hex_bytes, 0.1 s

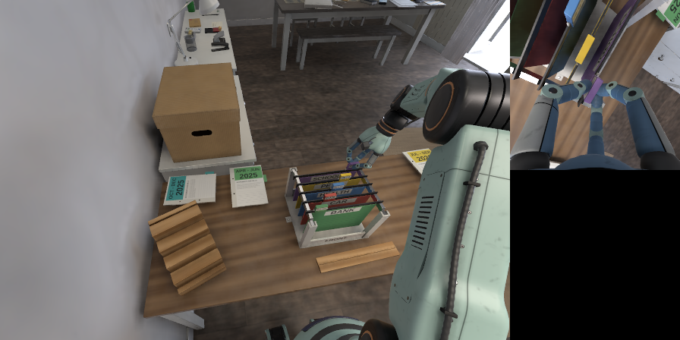R 351 581 514, -33 94 -7, -18 1 98, 4, tips 0 -13 145, 5 7 143, -6 7 143. Base. Camera 1538, 0 77 64, 100 0 0

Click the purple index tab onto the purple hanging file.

7E97FC83E800800800D98800800800800800800800800800800800800
